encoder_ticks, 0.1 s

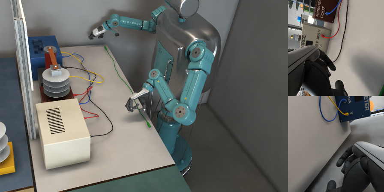R joints -25 44 40 106 40 -52 -30, 353 -635 65, 6 -53 -84, 99 12 0, 24, tips 15 18 106, 17 69 107, 6 44 74. L joints 41 39 -78 138 -6 -114 52, 362 200 64, 11 50 -86, -98 18 -2, 16, tips 17 -25 106, 17 -69 108, 6 -43 74. Torso joints 305. Base. Camera 945 1335 1158, -38 -70 -61, -91 39 13
1768,2545,2499,3251,2503,1460,1712,24,15,18,106,17,69,107,6,44,74,2519,2495,1165,3615,1976,753,2636,16,17,-25,106,17,-69,108,6,-43,74,305,0,0,2048

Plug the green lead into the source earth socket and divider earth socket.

1770,2548,2496,3246,2508,1463,1708,17,17,25,106,17,69,107,6,43,74,2520,2493,1166,3613,1977,754,2635,17,17,-25,106,17,-69,108,6,-43,73,305,-34,32,2048
